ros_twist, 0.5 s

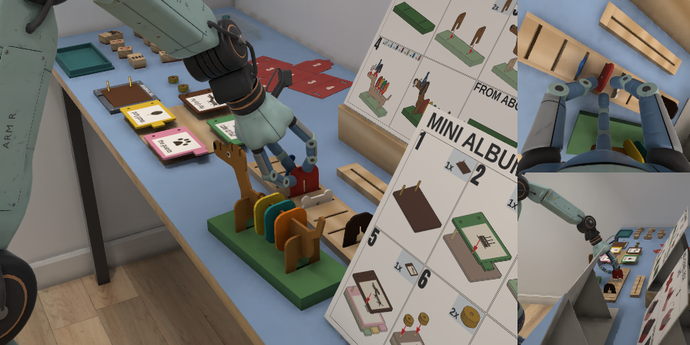R 502 113 865, 47 -6 -88, -12 -99 0, 22, tips 0 -19 146, 17 10 147, -17 10 147. Base. Camera -113 -779 1429, 46 75 -46, 84 -55 -5

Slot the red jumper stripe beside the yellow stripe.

twist: {linear: {x: 0.001, y: -0.001, z: -0.005}, angular: {x: 0.00, y: 0.00, z: 0.00}}
gripper: {position: 0.013}
thumb: {thumb_x: 0.000, thumb_y: 0.010, thumb_z: 0.000}
index: {index_x: -0.008, index_y: -0.004, index_z: 0.000}
middle: {middle_x: 0.010, middle_y: -0.007, middle_z: 0.000}
cmd_vel: {linear: {x: 0.000, y: 0.000}, angular: {z: 0.000}}
